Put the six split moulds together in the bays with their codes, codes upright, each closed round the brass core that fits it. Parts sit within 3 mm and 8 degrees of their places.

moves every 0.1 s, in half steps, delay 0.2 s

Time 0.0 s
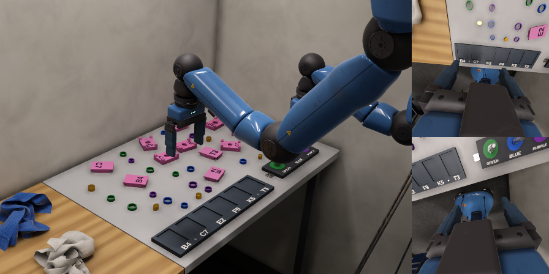C528 R588694627500600500570500571094e649659581 L499682580500600500570500571094e554645526

hold
B501499501
B504497503
B507495507
L500500503 B511492510
B515489513
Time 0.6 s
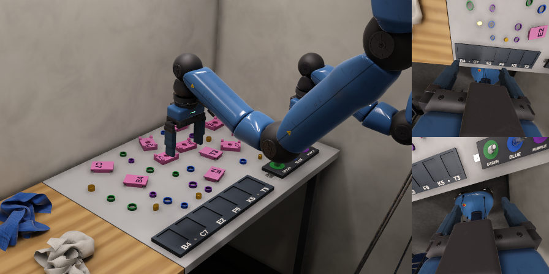C528 R587694628500600500570500572094e648659582 L499681580500600500570500572094e554645527

B519487516
B522485519
B524483522
B527482524
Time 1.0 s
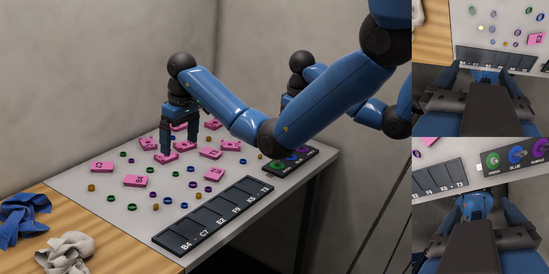C528 R579694635500600500566500575094e642659593 L494681582500600500566500575094e552645532

B529480526
B531479528
B533478529
B534477530
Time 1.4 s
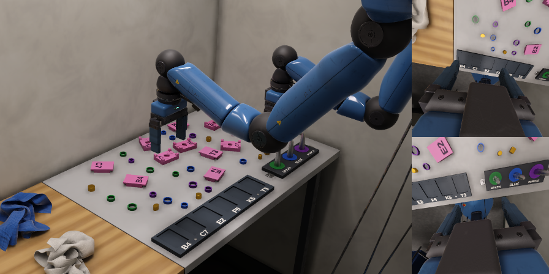C528 R566694644500600500560500580094e633658607 L485681585500600500560500580094e547645540

B535476531
B535476532
B535476531
B535476531
